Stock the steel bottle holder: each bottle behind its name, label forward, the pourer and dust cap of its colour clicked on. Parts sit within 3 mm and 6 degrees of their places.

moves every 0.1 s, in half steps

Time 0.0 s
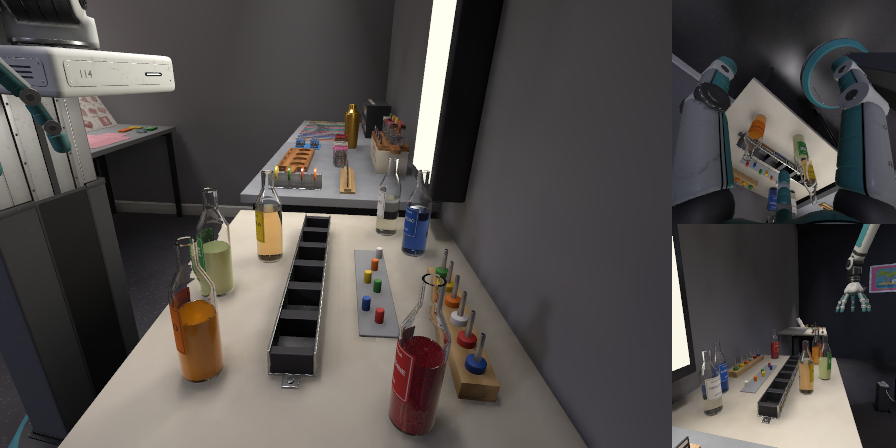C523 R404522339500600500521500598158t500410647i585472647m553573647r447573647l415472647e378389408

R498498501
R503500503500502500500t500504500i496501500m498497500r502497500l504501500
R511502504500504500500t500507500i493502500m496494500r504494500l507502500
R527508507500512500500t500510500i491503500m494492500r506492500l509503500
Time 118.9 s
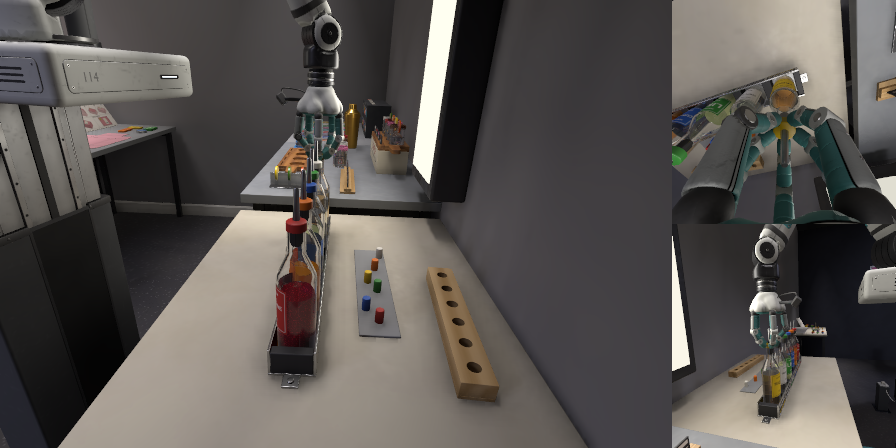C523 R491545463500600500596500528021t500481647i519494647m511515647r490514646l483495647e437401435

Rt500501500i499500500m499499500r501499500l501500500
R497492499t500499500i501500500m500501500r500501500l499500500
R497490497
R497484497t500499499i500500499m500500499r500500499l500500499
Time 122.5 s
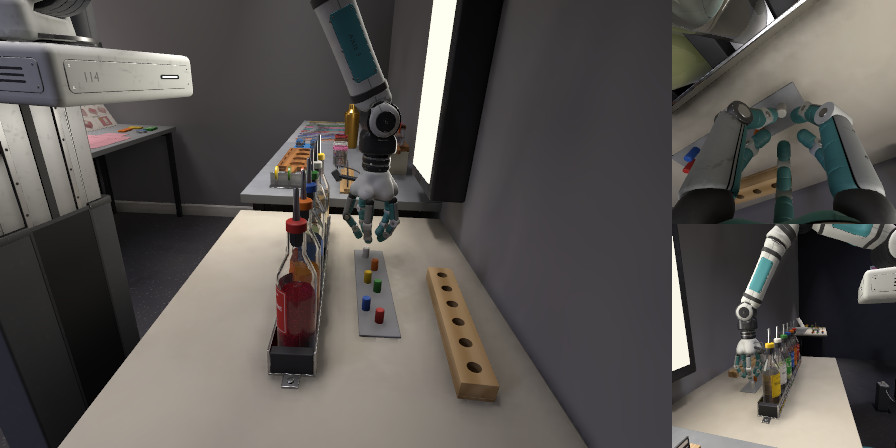C523 R522584436500600500600500504035t500474647i525492646m515521647r485521646l475492647e468436425

hold
R497496499
hold
R497500499t500502500i499500500m499499500r501499500l502500500
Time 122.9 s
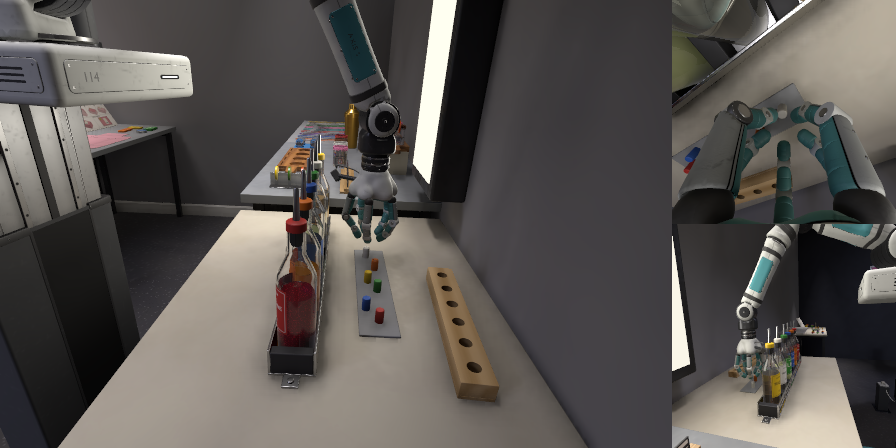C523 R522584436500600500600500505035t500474647i525492646m515521647r485521646l475492647e467436425

R495512498500502500500t500506500i495501500m497496500r503496500l505501500
R495526498500504500500t500509500i492502500m495493500r505493500l509502500
R495542498500504500500t500511500i490503500m494491500r507491500l511503500
R495550498500504500500t500506500i489503500m493491500r507491500
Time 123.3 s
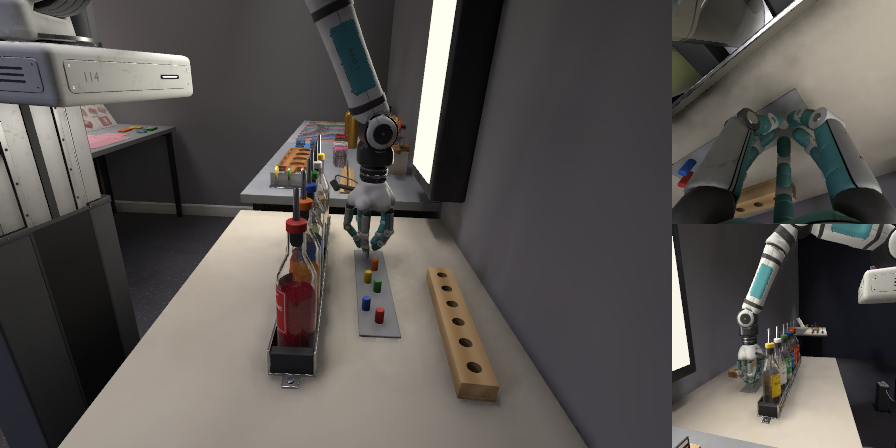C523 R521592436500600500600500502017t500485647i517494647m510514647r490514647l484494647e469440425

R496538500500504500500t500506500i495502500m497495500r503496500
R497520499t500502499i497501499m498497499r502498499l503501499
Rt500506497i495502496m497495496r503495496l506502496
Rt500509494i490503493m493490492r507490492l512504492
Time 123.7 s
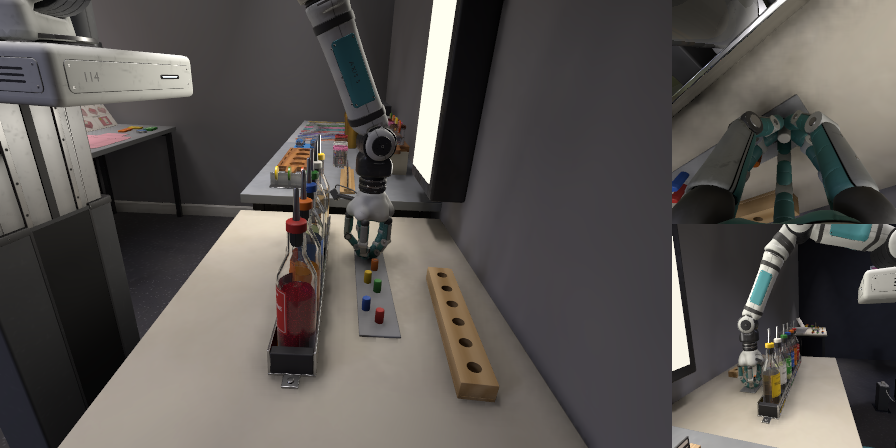C523 R521596436500600500600500501012t500487647i513496646m508511647r492511647l488495646e471445425

Rt500512493i487504491m491487490r509487490l515505490
R497498499i488504492m492488491r508487491l513505491
R497498499i488504493r507488492l513505492
Rt500510494m493488492l512505493
hold
R497488499
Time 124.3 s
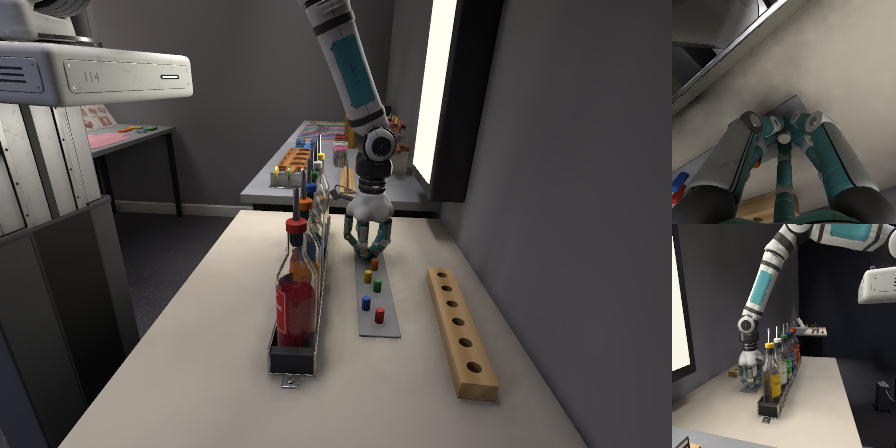C523 R521596436500600500600500501010t500487646i512496645m507511646r493511646l488496646e471445425

R497476499
R499448498
R499420498
R499402498
